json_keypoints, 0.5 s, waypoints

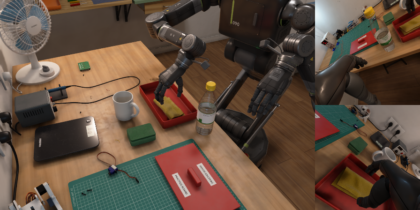R 534 -10 65, 2 0 -100, 98 -21 2, 70, tips 15 4 124, 24 90 125, 7 89 126, -10 41 66, -22 39 59. L 373 284 125, 0 0 -100, -100 0 0, 96, tips 15 12 123, 21 -106 124, 4 -106 125, -13 -107 122, -28 -104 102. Base. Camera 1092 549 677, -51 -58 -64, -75 66 0
{"right": {"points": [531.6, -9.6, 184.8, 489.6, -0.3, 64.0, 577.8, -19.6, 65.6], "thumb": [15.0, 4.1, 124.3], "index": [24.2, 89.5, 125.3], "middle": [6.5, 89.2, 125.6], "ring": [-10.3, 40.6, 65.5], "little": [-21.7, 39.4, 59.1]}, "left": {"points": [373.6, 284.0, 244.9, 315.4, 283.8, 125.0, 431.4, 283.8, 124.8], "thumb": [15.0, 12.0, 123.1], "index": [21.1, -105.7, 124.2], "middle": [4.0, -106.2, 125.3], "ring": [-12.6, -106.9, 121.5], "little": [-28.2, -104.4, 102.2]}, "base": [0.0, 0.0, 0.000]}

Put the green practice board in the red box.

{"right": {"points": [508.3, -168.6, 216.1, 467.1, -157.9, 95.2, 554.0, -180.6, 97.0], "thumb": [15.0, 4.3, 123.9], "index": [24.2, 89.6, 125.3], "middle": [6.5, 89.3, 125.7], "little": [-21.4, 39.4, 59.1]}, "left": {"points": [373.5, 283.1, 245.2, 315.3, 283.1, 125.3, 431.3, 283.1, 125.1]}}
